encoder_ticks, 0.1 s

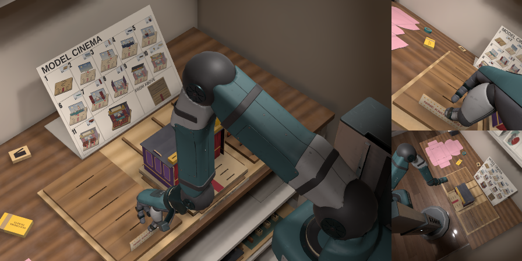R joints 74 53 129 -44 16, 207 -433 89, 19 -6 -98, 5 -100 7, 5, tips 15 32 124, 15 62 126, 6 43 74. Torso joints 782. Base. Camera 706 322 1380, -45 -52 -73, -75 66 0
2892,2655,3511,1544,2232,5,15,32,124,15,62,126,6,43,74,782,0,0,2048

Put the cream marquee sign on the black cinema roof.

2891,2668,3504,1538,2233,5,15,32,124,15,62,126,6,44,74,782,0,0,2048
